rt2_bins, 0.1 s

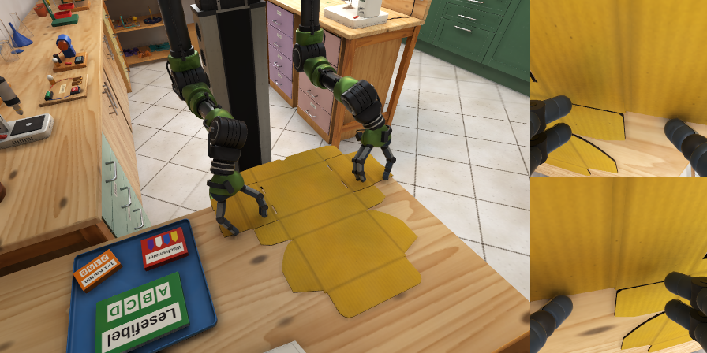R 551 -212 806, 50 26 -83, -13 97 22, 69, tips 0 -44 145, 12 42 147, -12 42 147. L 557 188 807, 49 -27 -83, 16 96 -22, 70, tips 0 44 146, 12 -43 147, -12 -43 147. Base. Camera 1006 -332 1407, -68 26 -69, 40 92 -5

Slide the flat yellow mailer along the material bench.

0 125 128 128 128 128 128 107 128 128 128 128 128 128 128 128 128 125 128 128 128 128 128 108 128 128 128 128 128 128 128 128 128 128 128 128
